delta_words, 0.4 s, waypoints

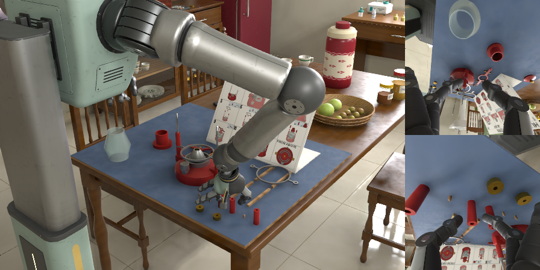R 70 804 1166, 9 90 43, -98 0 20, 34, tips 0 -27 144, 23 103 129, 0 25 146, -23 102 129. L -283 596 1558, 35 93 -13, 35 0 94, 33, tips 0 27 145, 23 -101 131, 0 -25 146, -23 -99 132. Base. Camera 863, -1 44 90, 100 3 0

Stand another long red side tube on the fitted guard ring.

R right 0 tipaway 0 close 19t500509500i500500500m500491500r500500500 L right 0 close 1t500500500i500498498m500500500r500497497 B500500500
